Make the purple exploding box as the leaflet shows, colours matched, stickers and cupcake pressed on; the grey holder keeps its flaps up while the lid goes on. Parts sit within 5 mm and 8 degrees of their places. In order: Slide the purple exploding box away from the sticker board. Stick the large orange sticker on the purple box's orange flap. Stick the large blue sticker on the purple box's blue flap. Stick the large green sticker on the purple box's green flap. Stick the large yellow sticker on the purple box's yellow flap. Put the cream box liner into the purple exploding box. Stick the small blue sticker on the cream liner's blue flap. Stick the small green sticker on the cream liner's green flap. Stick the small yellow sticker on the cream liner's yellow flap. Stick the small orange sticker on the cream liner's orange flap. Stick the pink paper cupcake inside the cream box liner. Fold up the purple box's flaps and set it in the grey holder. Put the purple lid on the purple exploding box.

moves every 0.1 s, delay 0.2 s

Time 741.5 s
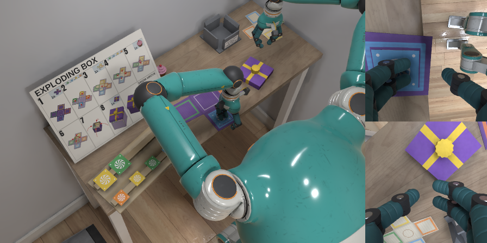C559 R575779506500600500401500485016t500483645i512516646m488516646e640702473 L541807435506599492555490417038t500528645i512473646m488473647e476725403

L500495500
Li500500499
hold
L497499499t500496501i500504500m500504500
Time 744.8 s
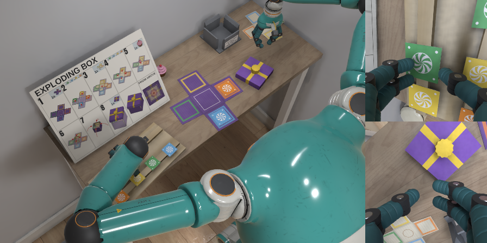C559 R575779506500600500401500485016t500483645i512516646m488516646e640702473 L450800388472593525570537439030t500524645i512477647m488477646e447715307

L499506501
L499503501
L498501502
L498500502
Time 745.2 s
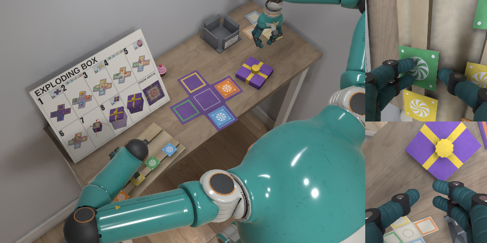C559 R575779506500600500401500485016t500483645i512516646m488516646e640702473 L449804388472593525569537438030t500524645i512477647m488477646e446716309

L498498502
L498496501t500499500
L498496501
L498496502
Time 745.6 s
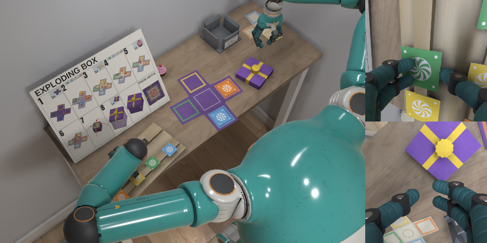C559 R575779506500600500401500485016t500483645i512516646m488516646e640702473 L449804389472593525569537438031t500525646i512477647m488477646e446716310

L498496503
L498497502
L499499501
hold
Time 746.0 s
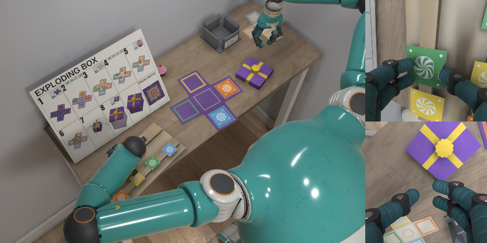C559 R575779506500600500401500485016t500483645i512516646m488516646e640702473 L448802389472593525569537438030t500524646i512477647m488477646e447716310

hold
Lt500495500i500505500m500505500
L500501500
L501502499t500495500i500505500m500505500
